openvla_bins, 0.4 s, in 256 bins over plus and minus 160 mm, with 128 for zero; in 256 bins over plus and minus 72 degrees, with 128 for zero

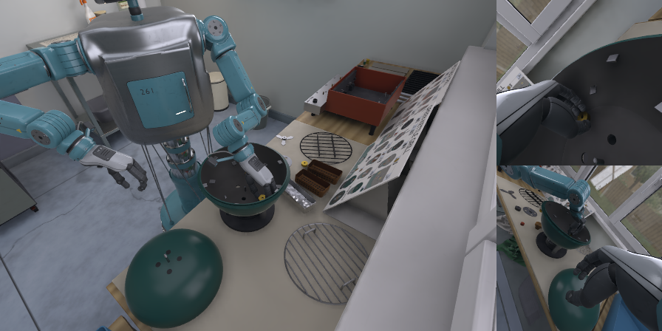R -314 52 683, 15 73 66, 97 3 -25, 33, tips 15 23 124, 23 71 125, 7 71 125. L 40 95 758, 10 76 64, -80 -32 51, 18, tips 16 -33 123, 23 -65 124, 6 -66 125. Base. Camera 1492, -5 -73 -68

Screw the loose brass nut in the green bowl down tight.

128 128 128 128 128 128 87 128 128 128 128 128 128 128 128 128 128 127 130 137 187 179 5 127 127 128 128 129 128 128 130 128 128 128 128
